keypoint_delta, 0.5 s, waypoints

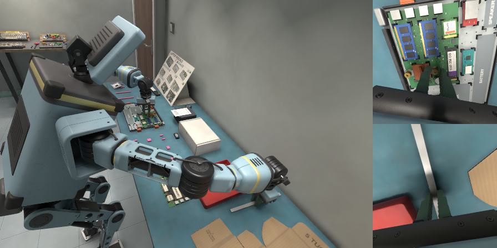R 359 696 452, 0 100 0, 35 0 -93, 12. L -202 676 1043, 0 100 0, -100 0 -8, 19. Base. Camera 713, 5 58 81, 100 -9 0

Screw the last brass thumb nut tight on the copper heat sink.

R500500500504500489496500512 L499500500527500467476500534 B500500500
